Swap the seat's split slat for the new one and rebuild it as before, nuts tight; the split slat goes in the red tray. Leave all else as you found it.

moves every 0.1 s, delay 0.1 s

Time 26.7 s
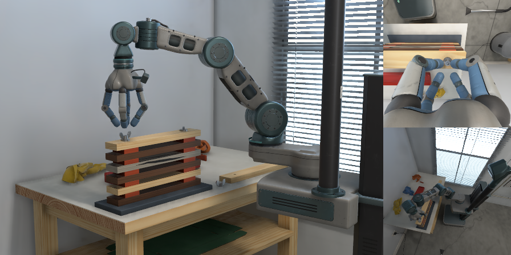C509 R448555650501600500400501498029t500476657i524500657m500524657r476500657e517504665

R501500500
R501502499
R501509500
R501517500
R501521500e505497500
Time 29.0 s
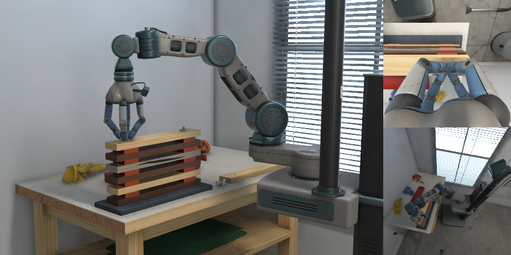C509 R448564650500600500400500498012t500485657i515500657m500516657r484500657e519503665

R500499501500479500500
R500499500500459500500
R500499500500449500500
R500499500500447500500t500507496i489500494m500489494r511500494
R500499500500447500500t500508496i487500493m500487493r513500493
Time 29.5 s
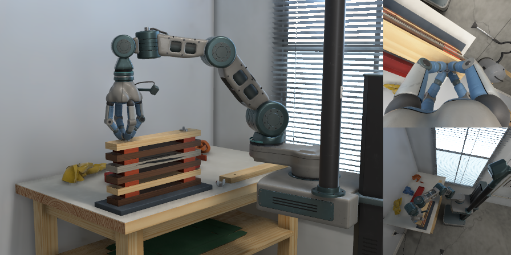C509 R448564650500600500419500442012t500485657i515500657m500516657r484500657e519503666

R500499500500447501500t500509496i486500493m500486493r514500493e501500500
R500499500500448501500
R500499500500451500500
R500500500500469500500e499499499
R500500500500489500500
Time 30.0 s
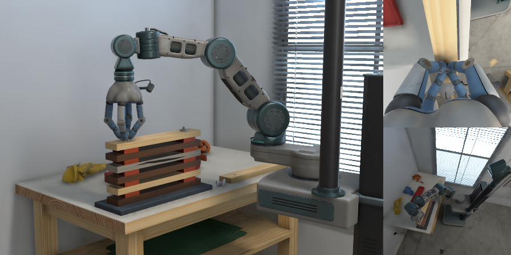C509 R448564651500600500498500400012t500485657i515500657m500516657r485500657e519504667

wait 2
R500499500t500506497i489500495m500489495r510500495
Rt500502499i496500498m500496498r504500498
R500498500t500499500i501500500m500501500r499500500
Rt500497500i503500500m500503500r497500500
R500499500t500495500i505500500m500505500r495500500
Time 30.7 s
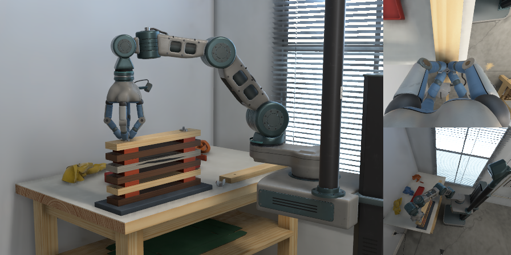C509 R448564650500600500501500400014t500484657i516500657m500517657r483500657e519504666

R500499501t500484500i518500500m500518500r483500500
R500498509t500478500i524500500m500523500r477500500
R502496518t500481500i519500500m500519500r481500500
R513496520i511500500
R522498519e523491516
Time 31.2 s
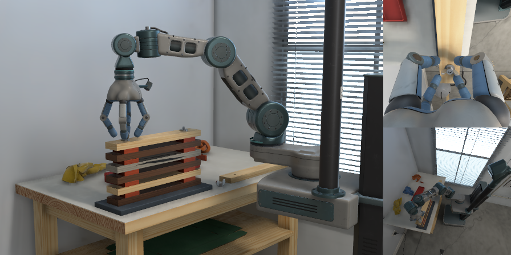C509 R448563654500600500501500400056t500463657i537500658m500538657r463500657e519503668

R514499524e514497516
R496499530e497507515
R477501521m500496500e477520508
R468501505e467526497
R473500485m500494499
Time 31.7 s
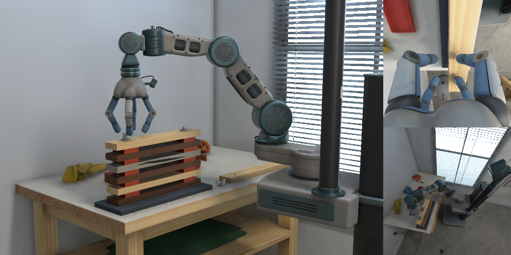C509 R450562666500600500502500400067t500459657i541500658m500545658r459500657e521505675

R485500469
R506500468m500501500e507487483
R523501477m500504501e525474492
R531500497m500506501
R528499516m500506501
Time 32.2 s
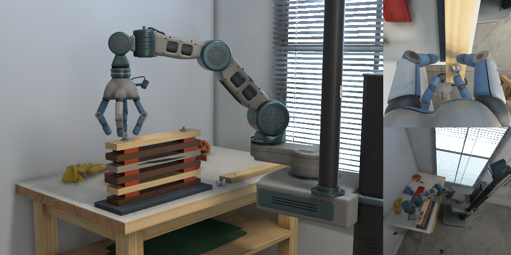C509 R447562655500600500501500400059t500459657i541500658m500537656r459500657e518504668

R512499530500500500500m500503501
R494500532
R476500519
R468500502m500495499e466523496
R474500483m500495499e472518487
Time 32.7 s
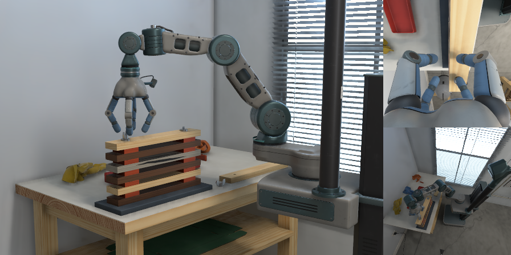C509 R449562666500600500502500400068t500459657i541500658m500546659r459500657e521503674

R487501469m500498499e488499475
R508500468e509481477
R525500477e526476490
R532500500m500504501e532479504
R527499518m500504501
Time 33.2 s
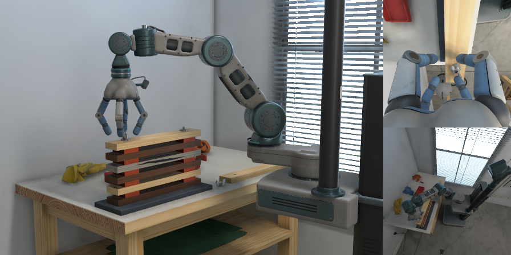C509 R447562655500600500501500400061t500459657i541500658m500538657r459500657e519501666

R510499529m500502501
R491499530
R475500518
R468500501m500495499
R475500481m500494499
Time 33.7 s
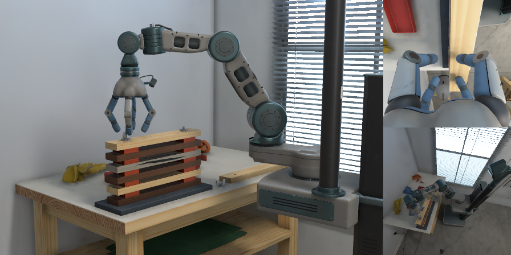C509 R449562666500600500502500400068t500459657i541500658m500546658r459500657e521500671

R489501468
R510500469m500501500
R526500479
R531499500m500505501
R526499519m500505501
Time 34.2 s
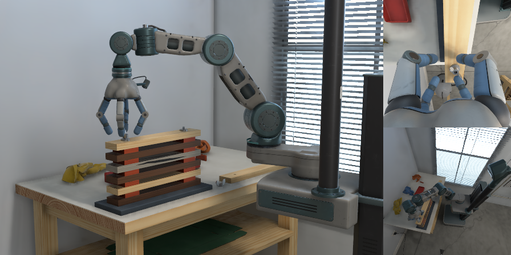C509 R448562655500600500501500400060t500459657i541500658m500538657r459500657e520501666

R507499530
R489499530
R473500516m500497499
R468500499m500495499
R476500480m500495499
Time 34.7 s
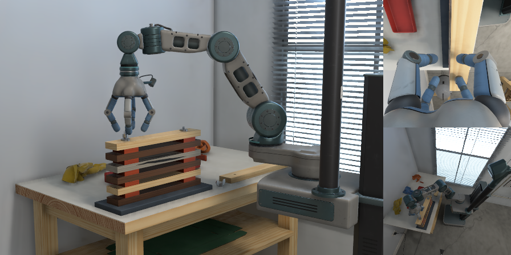C509 R449561666500600500502500400068t500459657i541500658m500546658r459500657e521501671

R491501467m500498499
R512500469m500501500
R527500481m500503501
R531499503m500504501
R525499521m500504501
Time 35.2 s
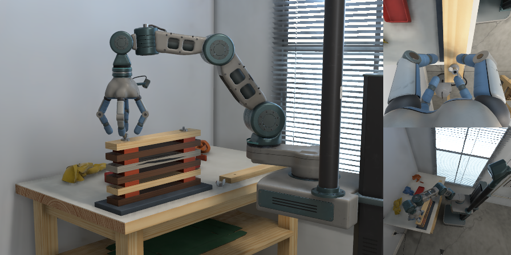C509 R448561655500600500501500400061t500459657i541500658m500538656r459500657e520500665

R506500530m500502501
R487500529
R472500515m500497500
R468500497m500495499
R477500478m500495499
